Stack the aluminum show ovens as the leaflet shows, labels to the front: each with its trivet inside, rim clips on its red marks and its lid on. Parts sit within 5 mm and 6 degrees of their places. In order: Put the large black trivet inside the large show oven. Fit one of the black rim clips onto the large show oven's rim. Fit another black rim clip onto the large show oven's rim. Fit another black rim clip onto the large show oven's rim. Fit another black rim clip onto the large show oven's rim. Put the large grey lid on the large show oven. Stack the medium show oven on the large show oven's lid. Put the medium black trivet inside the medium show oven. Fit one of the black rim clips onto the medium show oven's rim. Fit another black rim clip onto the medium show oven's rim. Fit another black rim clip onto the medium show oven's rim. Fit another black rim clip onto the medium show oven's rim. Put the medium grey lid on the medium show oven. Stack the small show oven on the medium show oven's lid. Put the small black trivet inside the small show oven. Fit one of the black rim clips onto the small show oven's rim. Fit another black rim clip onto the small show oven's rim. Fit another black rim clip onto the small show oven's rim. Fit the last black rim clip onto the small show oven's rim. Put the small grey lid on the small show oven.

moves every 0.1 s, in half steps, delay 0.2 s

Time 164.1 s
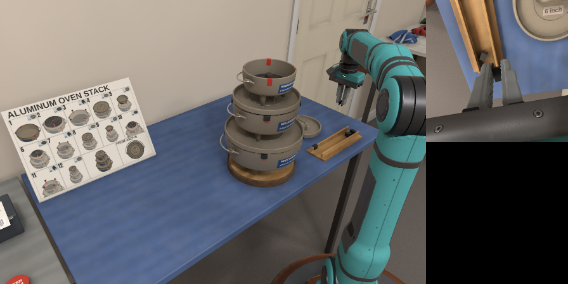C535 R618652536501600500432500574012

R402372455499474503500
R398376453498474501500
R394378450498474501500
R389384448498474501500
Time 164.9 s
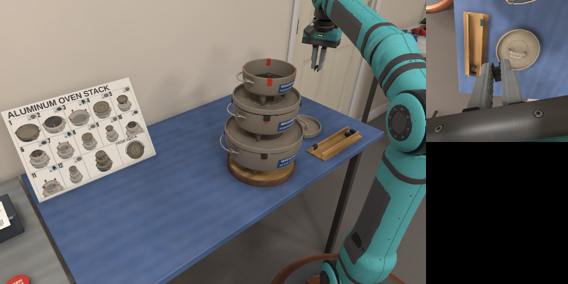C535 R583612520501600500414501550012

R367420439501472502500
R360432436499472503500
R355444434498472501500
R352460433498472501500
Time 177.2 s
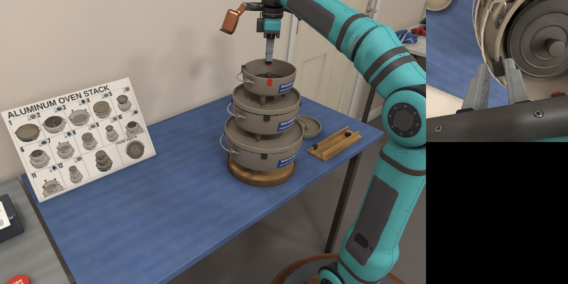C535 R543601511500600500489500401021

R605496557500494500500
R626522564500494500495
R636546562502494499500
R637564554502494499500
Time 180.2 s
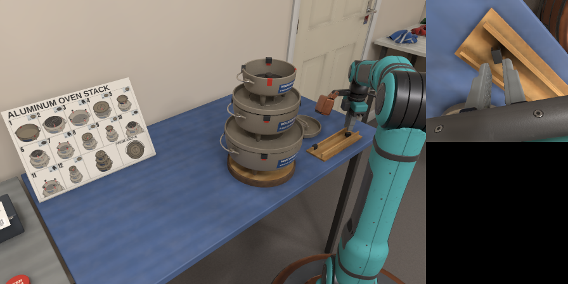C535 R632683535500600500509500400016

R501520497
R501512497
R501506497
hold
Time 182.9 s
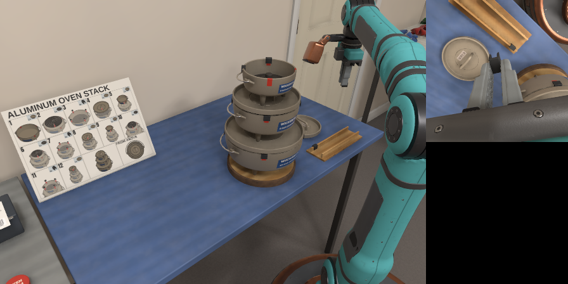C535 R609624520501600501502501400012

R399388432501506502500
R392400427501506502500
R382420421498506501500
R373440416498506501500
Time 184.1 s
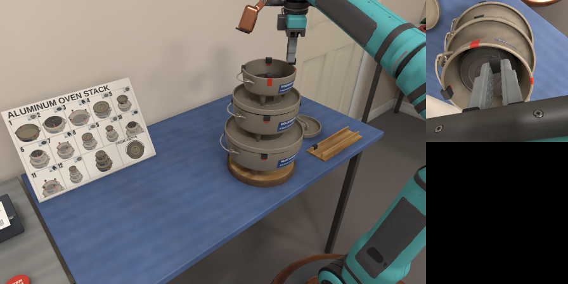C535 R551592481501600501491501400012

R463512476
hold
hold
hold
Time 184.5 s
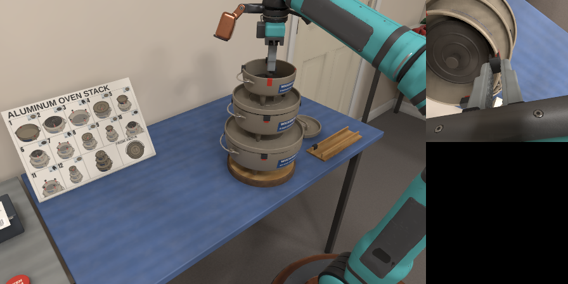C535 R538594472501600501489501401012

hold
hold
R503514501
R502528504499500503500
R502536504
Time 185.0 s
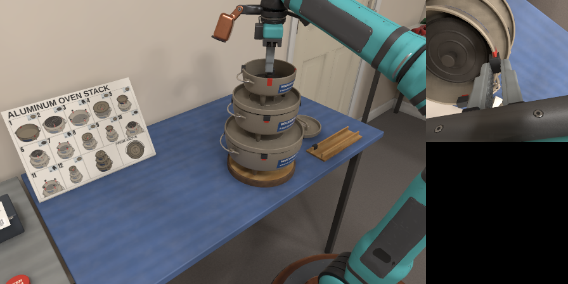C535 R537595472500600500489500401012

R501532502
R501522497
R502514495
hold
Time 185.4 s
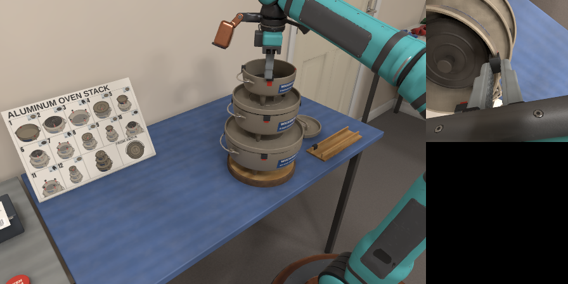C535 R537600473499600500489500401012

R501502497500500500510
R502500499500500500509
hold
hold
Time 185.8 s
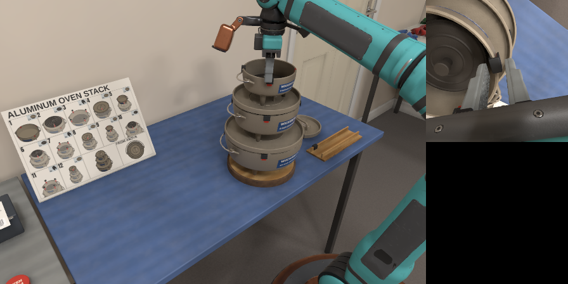C535 R537602472499600500489500401021

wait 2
R502480499
R507464501500504500500
R529450517500524500500
R558450536500550500500
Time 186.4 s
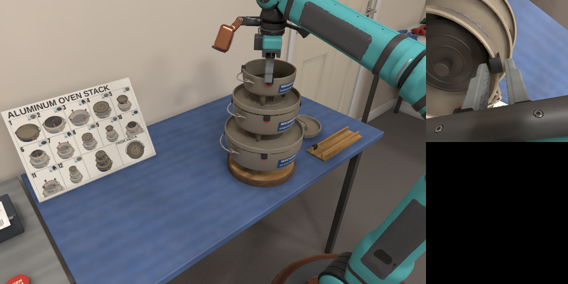C535 R537602473499600500489500401021

R586458555500574500500
R603470567500588500508
R611480574499596498500
R614484575501598497500
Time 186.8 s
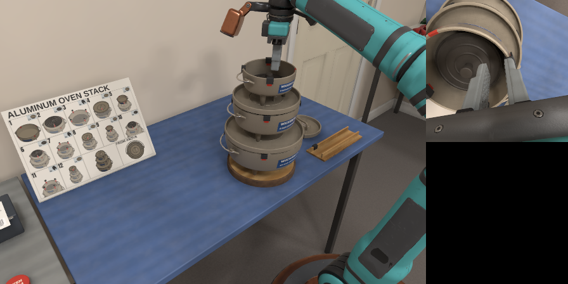C535 R544594477499600500467499405021

R615488577501600497500
R614492575501598497500
R610504572501598497500
R600516566501598497500
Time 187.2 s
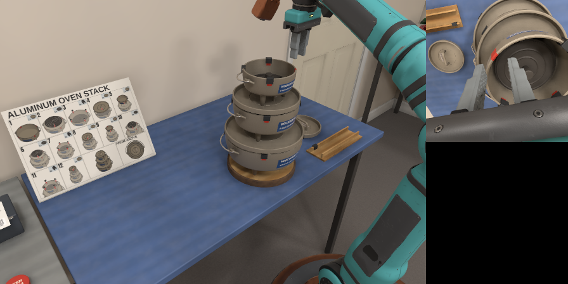C535 R562591490499600499422499437029

R586536555501598497500
R572554545501598497500
R555572535501598497500
R546584529501598497500
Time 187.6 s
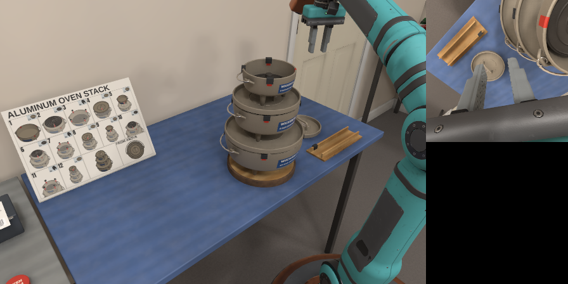C535 R579593502499600500401499489029

R538594521501598497500
R532600520501598497500
R528606515502598499500
R521608512502598499500
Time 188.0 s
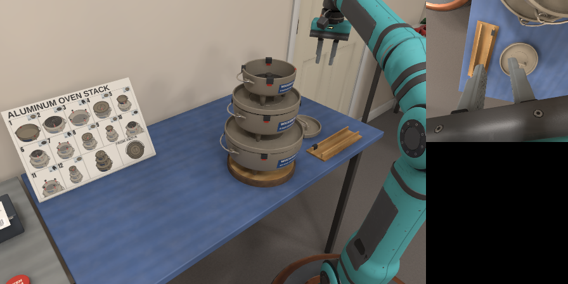C535 R587606508499600500411499545029

R520612508500598500500
R515614508500598500500
R514618506500598500500
R512620505502598499500
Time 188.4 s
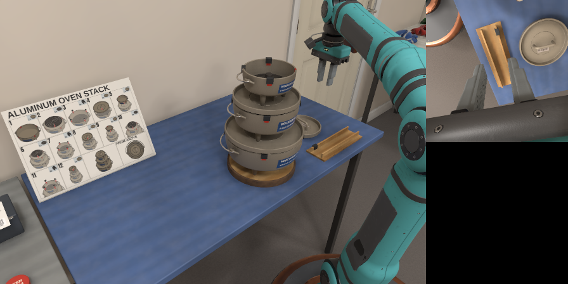C535 R591624510500600500449500586029

R511622504500596500500
R508624503500596500500
R507628501500596500500
R504628500499596498500
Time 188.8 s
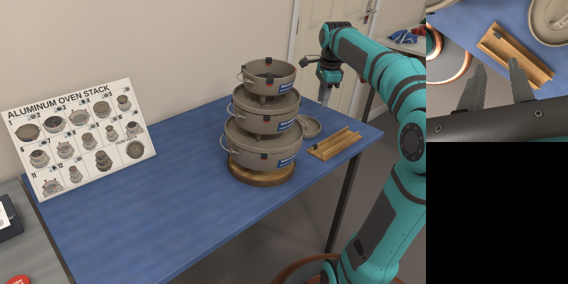C535 R593645512500600501504500600029

R504624498500592500500
R502614499500584500500
R502592499500562500500
R502568499500538500500
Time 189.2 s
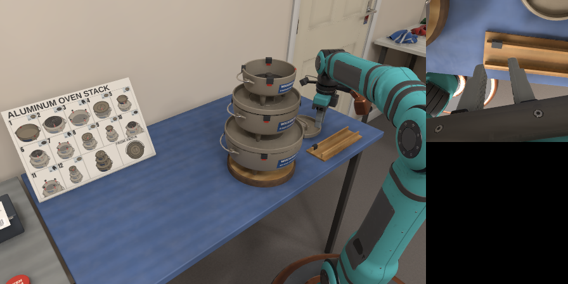C535 R594666512500600500557500582029

R501538497
hold
R501502497
hold
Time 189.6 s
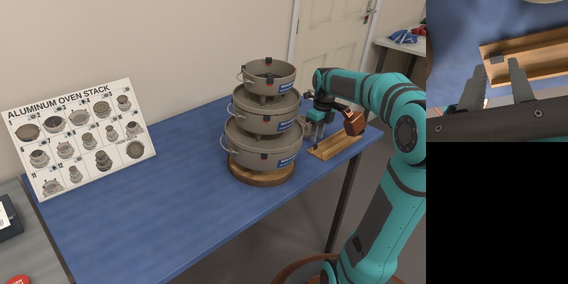C535 R594680512500600500578500563029

hold
R501510497
R500522496
R500530496
R501530497
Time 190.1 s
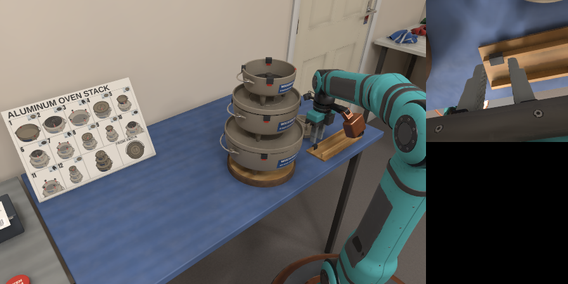C535 R594681512500600500578500563029

R502522499
R502514499
hold
hold
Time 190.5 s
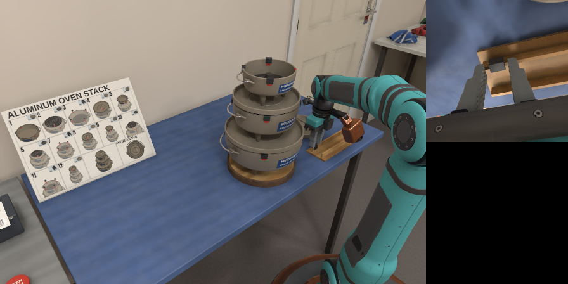C535 R594686512500600500578500563029

hold
R501498497500500500471
hold
hold
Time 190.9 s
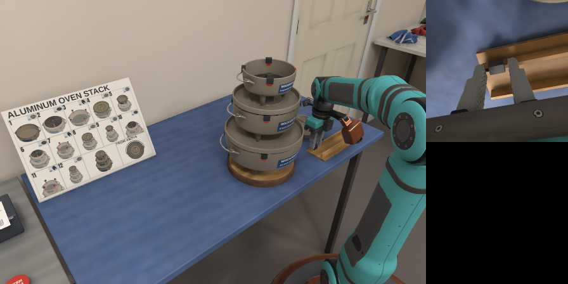C535 R594687512500600500578500563028

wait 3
R499482498
R499462498
R495426494500494500500
R488396490500488500500
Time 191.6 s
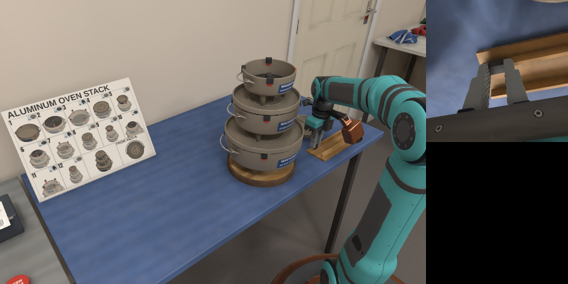C535 R594686512500600500578500563019

R481368485502480499500
R475352481500474500500
R470344477500468500500
R468342476500466500500
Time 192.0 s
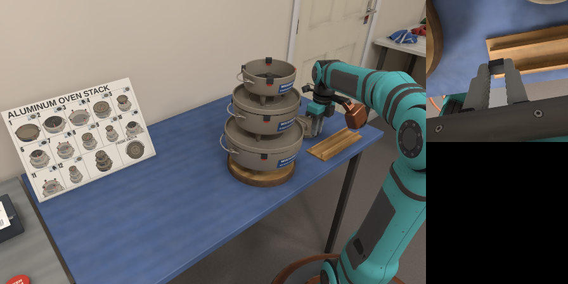C535 R592669511500600500573499568019

R465342475500466500500
R464344473500466500500
R462344472498464501500
R460344469498464501500
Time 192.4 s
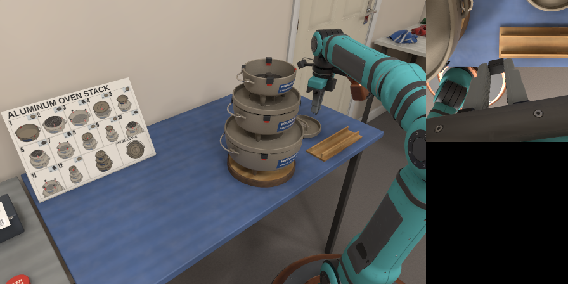C535 R586643507501600501559499581019

R454346467499464503500
R451348464501464502500
R445354461501462502500
R436362456500462500500
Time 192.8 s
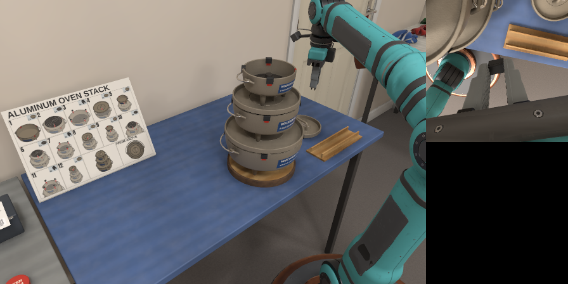C535 R579618502501600500541499591019

R425384448498462501500
R419414445498466501500
R434460453499474503500
R455496469499484503500
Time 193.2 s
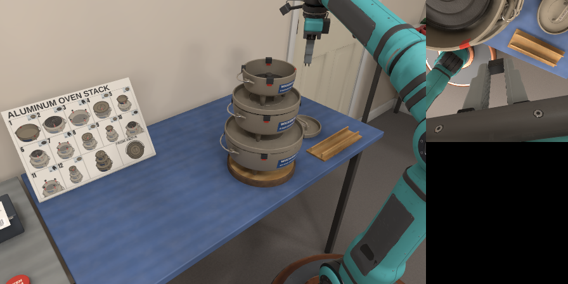C535 R568596495501600501520499598019

R479512484
hold
hold
hold
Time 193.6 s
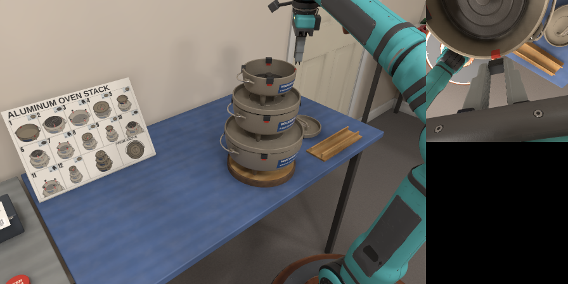C535 R561594490500600500511500599019

R499512498
R497526499500498500500
R497534499
R500532500
R504524498
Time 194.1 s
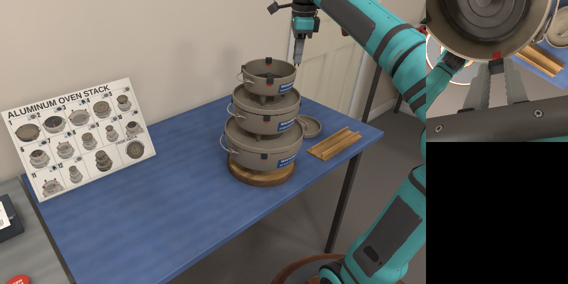C535 R560596489500600500511500599019

R504516498
R504506498
R502502499500500500510
hold
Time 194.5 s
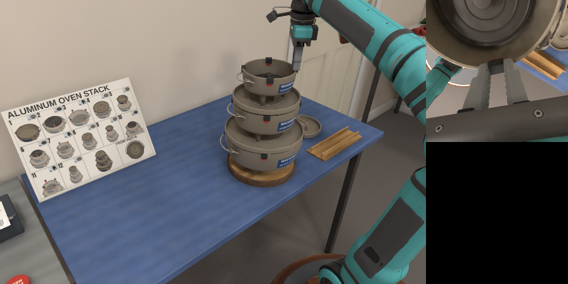C535 R560601489500600500510500599019

hold
hold
hold
hold
R504480500
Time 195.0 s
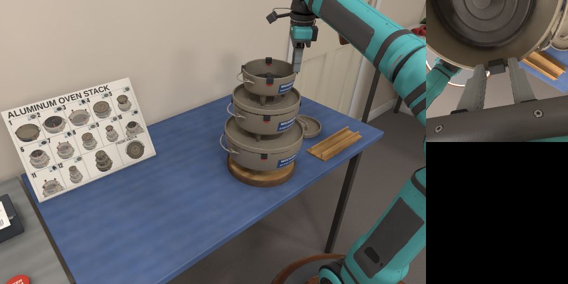C535 R560601490500600500510500599029

R508464507500494500500
R522462540500474500500
R539478579500448500500
R556514611499422498500
R562548623499408498503
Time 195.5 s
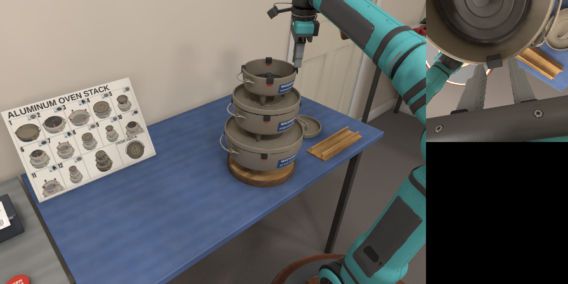C535 R561597491500600500506500600029

R562578619502400499500
R558598612502398499500
R554614603502396499500
R551624597502396499500
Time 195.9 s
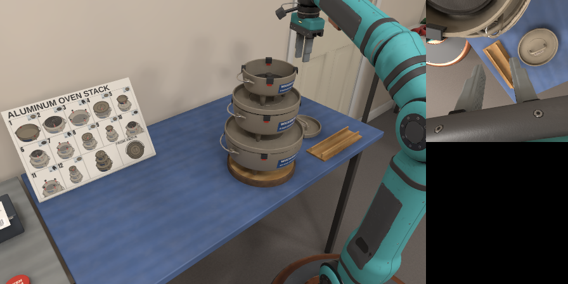C535 R569601508500600499466501594032

R547634590503396501500
R545640585503398501500
R541644578503400501500
R540648576502402499500
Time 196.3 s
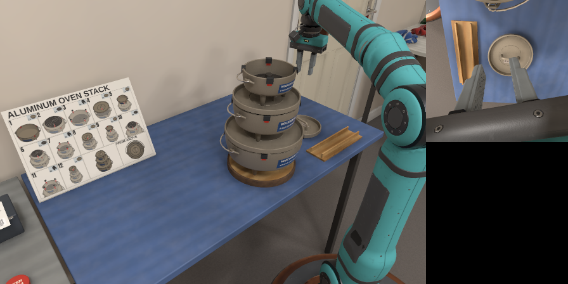C535 R578622528500600499414501552032

R538650571502402499500
R537652569502404499500
R531646563503410501500
R528636555501420502500
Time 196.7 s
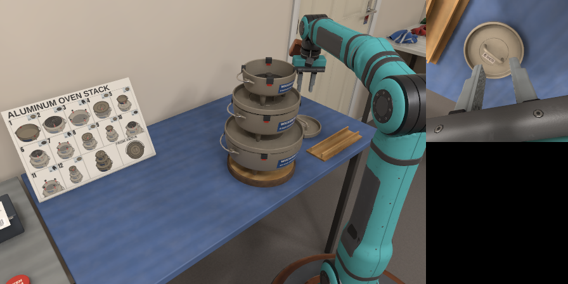C535 R585647541500600500400500496032

R521608537500442500500
R513578521500464500500
R505542506502484499500
hold
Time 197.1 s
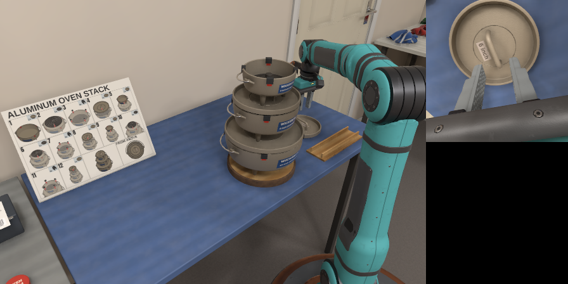C535 R589671552500600500413500450032

hold
hold
hold
R501510497500498500500
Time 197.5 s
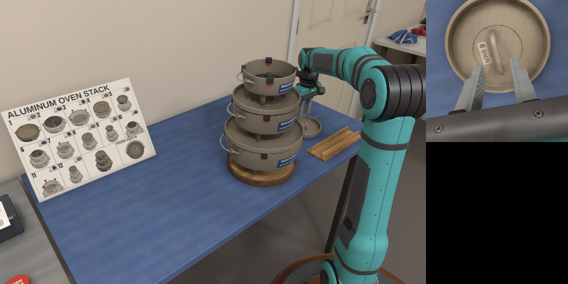C535 R590676553500600500417500444032

R499524498
R499538498
R499544498
R501540497501500502500
R500532496
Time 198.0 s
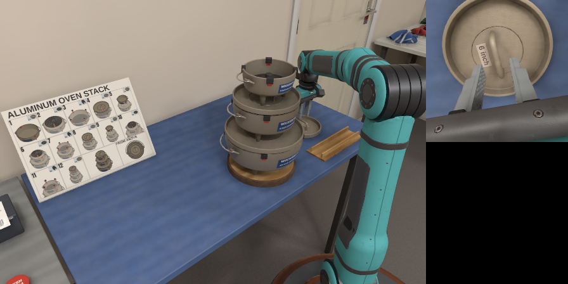C535 R590679553500600500417500444032

R501520497
R501512497
hold
hold
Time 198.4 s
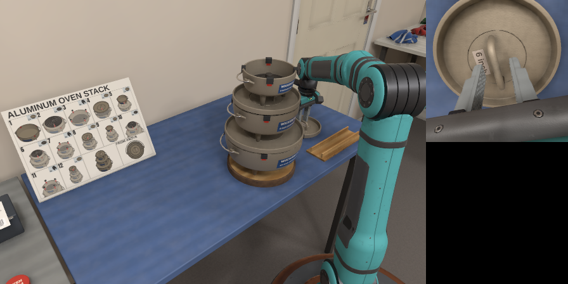C535 R590686553500600500417500444032

hold
R501498497500500500468
hold
hold
hold
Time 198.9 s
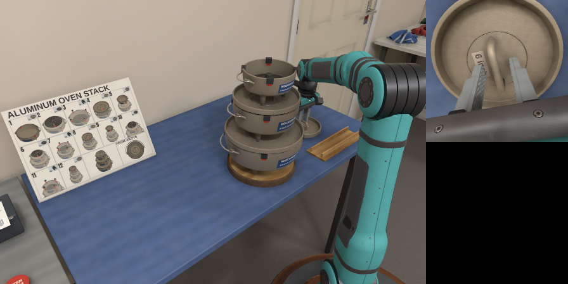C535 R590687553500600500417500444032

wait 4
R501482497
R501462497
R497428495
R495400489500498500500
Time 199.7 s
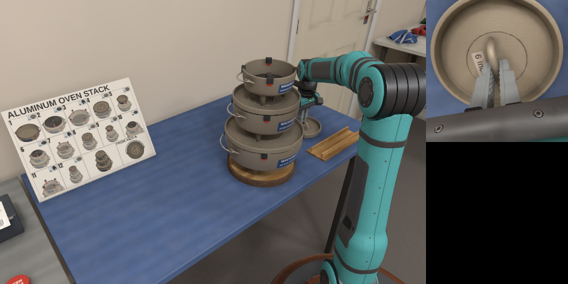C535 R590687553500600500417500444008

R490374485
R486360480
R484352477500498500500
R481350476
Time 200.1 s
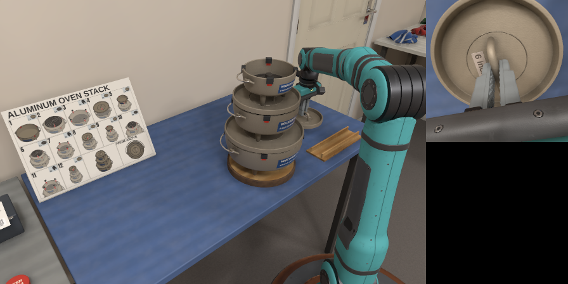C535 R589673551500600500418500443008

R480352474500498500500
R479352472500498500500
R479352471
R478352469500498500500
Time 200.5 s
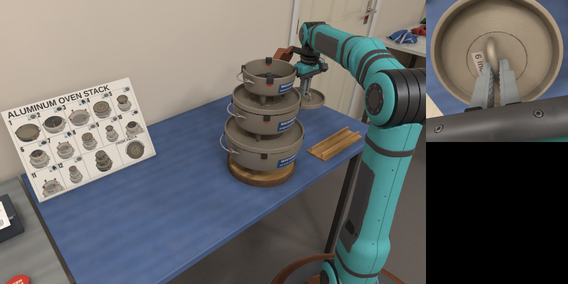C535 R586649548500600500418500442008

R474354466500498500500
R471356461500496500500
R469358455
R464362451
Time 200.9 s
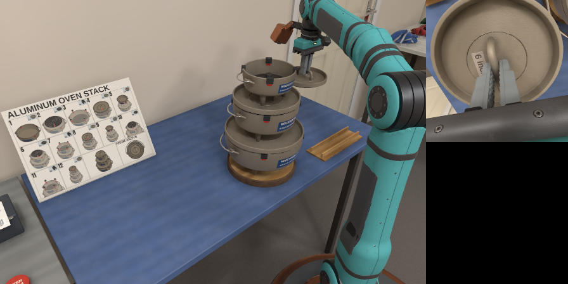C535 R582625543500600500419500441008

R456366444500498500500
R449376434
R437398420500498500500
R426424405500498500500
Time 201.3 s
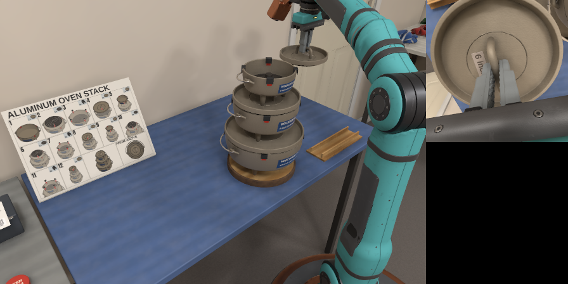C535 R576602536500600500420500440008

R416454395501496502500
R410476387
R408492383
R408498383498498501500
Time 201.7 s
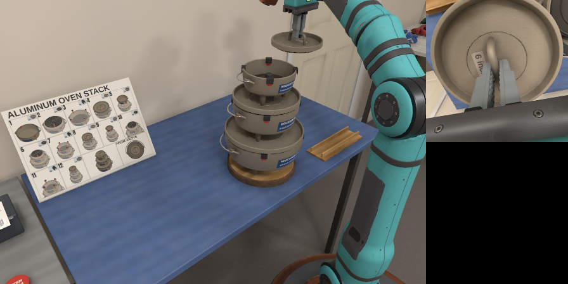C535 R565588521501600500421501439008

R411500390
R420500399
R439504423
R461510448
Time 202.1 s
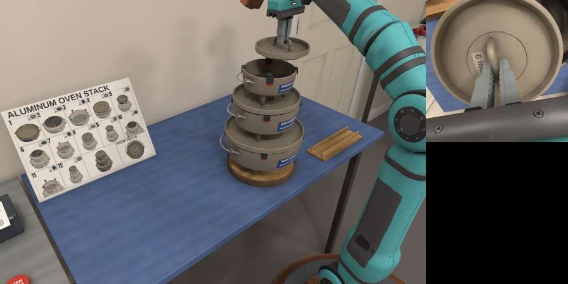C535 R550587502501600501422501438008

R480510474
R492506488
hold
hold
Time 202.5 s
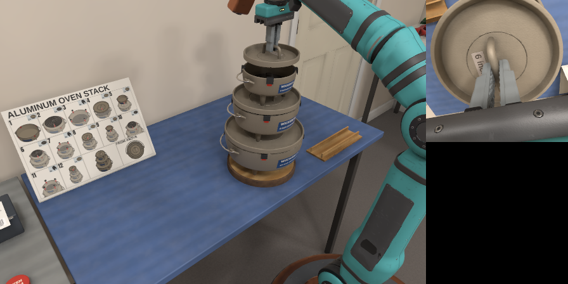C535 R541588492500600500422500438008

hold
R501510497500498500500
R499522498
R499530498
R502526499
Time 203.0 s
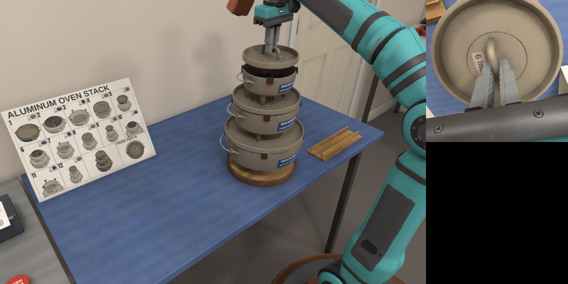C535 R541589492500600500422500437008

R502520499
R502512499
hold
R501502497501500502516
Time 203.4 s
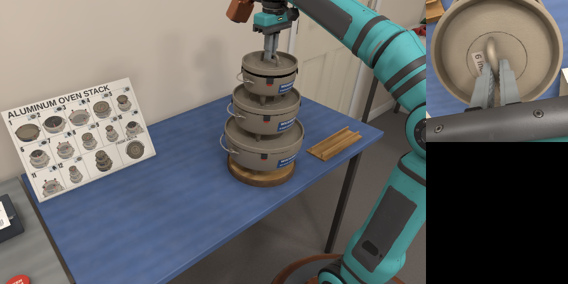C535 R541594492500600500422500437008

hold
hold
hold
hold
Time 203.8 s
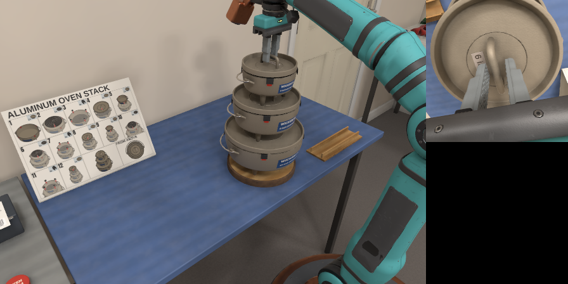C535 R541595492499600500422500437024

hold
R502482499
R505466497
R522444487
R546434470
R580440449
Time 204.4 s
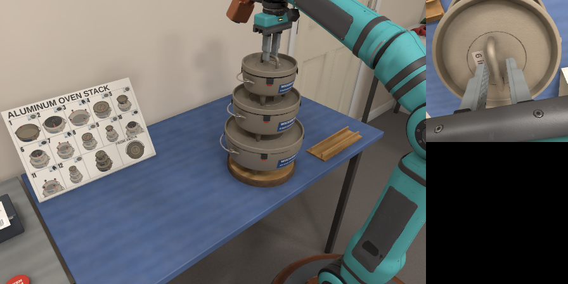C535 R541593492499600500422500437024

R605456432500500500536
R623478420
R627490418
R622496423
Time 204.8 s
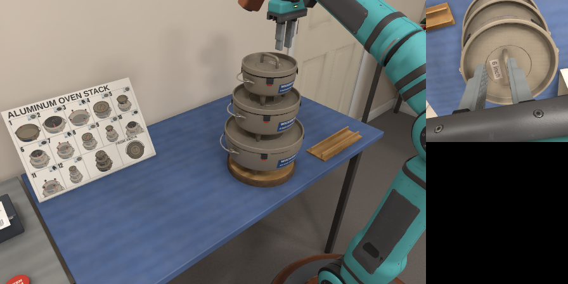C535 R551584486499600500422499437037

R609498432
R587500445
R561500461
R536500478
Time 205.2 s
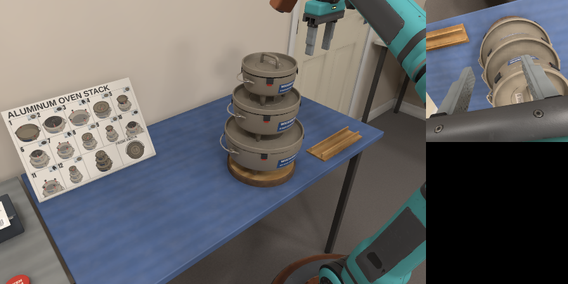C535 R569583474499600500422499437060

hold
hold
hold
hold
